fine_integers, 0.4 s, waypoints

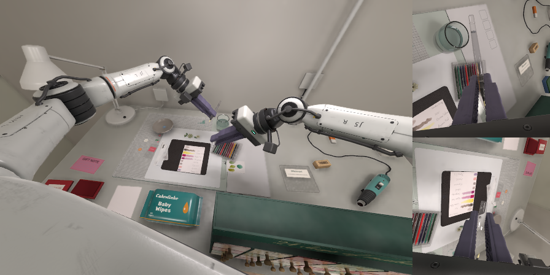R 481 119 200, -3 72 -69, -16 68 71, 13. L 629 187 184, 17 -65 -75, -2 -76 65, 10. Base. Head 21 49. Camera 143 28 612, 62 24 -75, 36 -93 0
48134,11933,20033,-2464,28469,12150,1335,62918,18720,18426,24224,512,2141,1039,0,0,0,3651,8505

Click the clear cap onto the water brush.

48102,11935,20030,-2469,28468,12162,370,63047,27599,14600,26355,767,2209,714,-24,2,0,3640,8497
